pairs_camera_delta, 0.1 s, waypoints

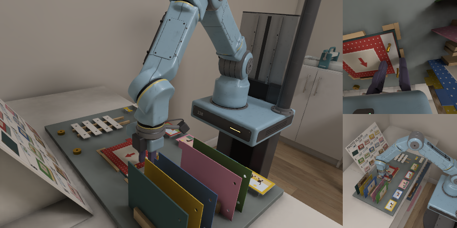R -54 126 598, -6 90 43, 67 35 -66, 28. Base. Camera 410, 6 -91 -41

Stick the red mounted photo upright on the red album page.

position x=+3 y=-44 z=+3 rotation rx=-0.7 ry=+8.1 rz=+3.8 grip=+40 | base forward=+0 left=+0 turn_left=+0.0
